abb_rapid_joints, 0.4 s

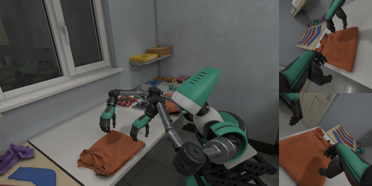R joints 137 26 -89 59 120 -71 -31, 718 -63 886, 2 5 -100, 44 90 5, 46, tips 15 17 125, 21 77 125, 4 77 125, -13 78 122, -28 80 109. L joints 137 36 -73 114 77 -105 80, 544 65 894, -1 1 -100, -99 -13 0, 46, tips 15 -16 125, 21 -77 125, 4 -77 125, -13 -77 122, -28 -80 109. Torso joints 22. Base. Camera 560 864 1442, -4 -94 -35, -99 8 -9
T_ROB_R: MoveAbsJ [137.1,26.3,-89.4,58.8,119.9,-71.3,-30.6], vmax, fine, tool0;
T_ROB_R: g_MoveTo 45.6;
T_ROB_R: Set_thumb [15.1,16.7,124.7];
T_ROB_R: Set_index [20.8,77.4,125.3];
T_ROB_R: Set_middle [4.3,77.3,125.0];
T_ROB_R: Set_ring [-12.8,77.8,121.9];
T_ROB_R: Set_little [-27.8,79.9,109.3];
T_ROB_L: MoveAbsJ [136.5,36.0,-73.5,114.3,77.1,-105.4,80.2], vmax, fine, tool0;
T_ROB_L: g_MoveTo 45.8;
T_ROB_L: Set_thumb [14.8,-16.3,124.6];
T_ROB_L: Set_index [20.9,-77.3,125.2];
T_ROB_L: Set_middle [4.0,-76.8,125.2];
T_ROB_L: Set_ring [-12.8,-77.5,121.9];
T_ROB_L: Set_little [-27.9,-79.5,109.1];
Set_torso [22.5];
Set_base [0.0,0.0,0.0];

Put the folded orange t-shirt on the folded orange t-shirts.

T_ROB_R: MoveAbsJ [136.6,31.7,-90.1,61.3,119.4,-73.0,-32.6], vmax, fine, tool0;
T_ROB_R: g_MoveTo 45.4;
T_ROB_R: Set_thumb [15.2,16.5,124.7];
T_ROB_R: Set_index [20.8,77.5,125.3];
T_ROB_R: Set_middle [4.4,77.1,125.7];
T_ROB_R: Set_ring [-12.8,77.9,121.9];
T_ROB_R: Set_little [-27.8,79.2,109.2];
T_ROB_L: MoveAbsJ [144.6,25.0,-85.2,106.9,80.4,-106.6,98.9], vmax, fine, tool0;
T_ROB_L: g_MoveTo 46.0;
T_ROB_L: Set_thumb [14.8,-16.1,124.6];
T_ROB_L: Set_index [20.9,-77.5,125.2];
T_ROB_L: Set_ring [-12.8,-77.7,122.0];
T_ROB_L: Set_little [-28.0,-78.9,108.9];
Set_base [0.0,-0.1,0.0];
